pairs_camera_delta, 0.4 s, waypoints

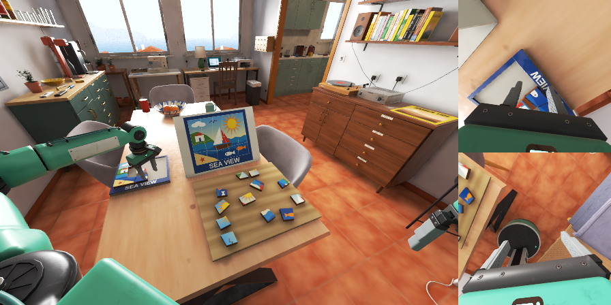R 415 188 294, 0 82 58, 91 24 -34, 110. L -364 91 746, 0 81 59, -49 51 -70, 53. Base. Camera 577, 0 -82 -58

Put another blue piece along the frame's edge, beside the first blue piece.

R: position x=+0 y=+0 z=+0 rotation rx=+0.1 ry=+0.0 rz=+0.0 | L: position x=+78 y=+34 z=-48 rotation rx=-0.4 ry=-25.6 rz=-18.4 | base forward=+0 left=+0 turn_left=+0.0
